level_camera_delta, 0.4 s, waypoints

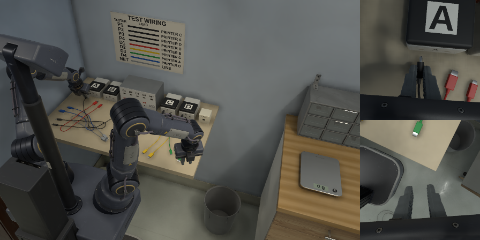R 54 981 847, -5 98 20, 98 0 20, 22. L -518 1081 1421, 13 91 40, 95 0 -31, 9. Base. Camera 1116, 2 66 75, 100 -3 0

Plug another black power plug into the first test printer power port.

R501501500 L502502508500500500491 B500500500
